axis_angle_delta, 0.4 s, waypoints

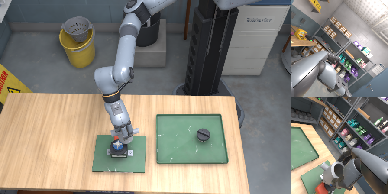R 416 -677 193, 1 0 -100, 100 2 1, 51, tips 16 13 124, 27 80 125, 6 80 124, -14 42 56. L 563 22 496, 25 -96 -13, -97 -25 -2, 96, tips 17 13 122, 29 -106 123, 6 -107 125, -18 -107 121. Base. Camera 1009 -779 1222, -55 18 -81, 34 94 -2

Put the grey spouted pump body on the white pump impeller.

right position: 0.5 -3.5 -0.5; rotation: 0.01 -0.01 1.00 6.4; gripper: 3.6; thumb: 0.5 3.4 -0.8; index: -0.2 -1.8 -0.3; middle: 0.0 -1.6 -0.4; ring: 0.0 0.1 0.0
left position: 0.0 0.1 0.0; rotation: -0.44 -0.82 -0.36 0.1; middle: 0.0 0.0 0.0
base: 0.0 0.0 0.0
